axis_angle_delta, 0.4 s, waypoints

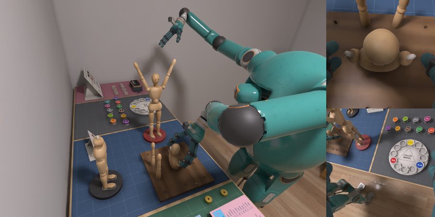R 442 -500 419, 43 61 -67, 61 -74 -28, 126, tips 0 -75 146, 12 74 147, -12 74 147. L 437 106 81, 62 24 -75, 36 -93 0, 108, tips 0 64 146, 12 -62 147, -12 -62 147. Base. Camera 533 623 584, -5 -87 -49, -100 4 4

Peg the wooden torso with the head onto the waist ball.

right position: 0.0 0.0 0.0
left position: 0.2 0.1 -1.6; rotation: -0.42 -0.44 -0.79 0.1; gripper: 10.8; thumb: 0.0 0.0 0.0; index: 0.0 0.0 0.0; middle: 0.0 0.0 0.0
base: 0.0 0.0 0.0
